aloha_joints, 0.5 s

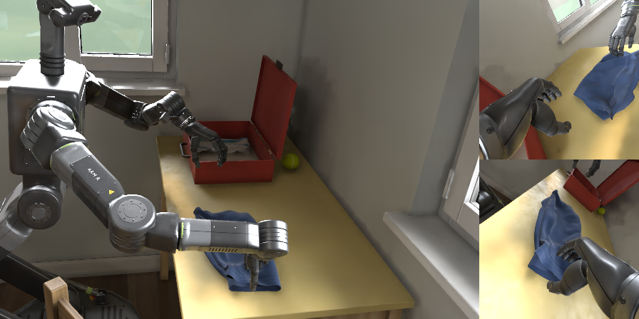R joints 62 52 -53 53 -73 86 89, 519 -402 34, 0 3 -100, 11 99 3, 59, tips 15 10 125, 21 84 126, 4 84 125, -13 84 122, -28 86 109. L joints 53 31 -52 123 34 -74 47, 468 14 152, 16 -26 -95, -87 42 -26, 60, tips 15 -10 124, 21 -84 126, 4 -84 125, -13 -84 122, -28 -87 109. Torso joints 245. Base. Camera 225 -1330 818, 22 88 -43, 97 -21 8
[0.919, 0.543, -0.913, 2.144, 0.585, -1.288, 0.814, 0.62, 0.015, -0.010, 0.124, 0.021, -0.084, 0.126, 0.004, -0.084, 0.125, -0.013, -0.084, 0.122, -0.028, -0.087, 0.109, 1.085, 0.901, -0.927, 0.919, -1.268, 1.500, 1.549, 0.62, 0.015, 0.010, 0.125, 0.021, 0.084, 0.126, 0.004, 0.084, 0.125, -0.013, 0.084, 0.122, -0.028, 0.086, 0.109, 0.245, 0.000, 0.000, 0.000]

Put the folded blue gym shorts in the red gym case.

[0.919, 0.543, -0.913, 2.144, 0.585, -1.288, 0.814, 0.62, 0.015, -0.010, 0.124, 0.021, -0.084, 0.126, 0.004, -0.083, 0.125, -0.013, -0.084, 0.122, -0.028, -0.087, 0.109, 1.075, 0.893, -0.928, 0.904, -1.267, 1.486, 1.540, 0.62, 0.015, 0.010, 0.125, 0.021, 0.084, 0.126, 0.004, 0.084, 0.125, -0.013, 0.084, 0.122, -0.028, 0.086, 0.109, 0.245, 0.000, 0.000, 0.000]
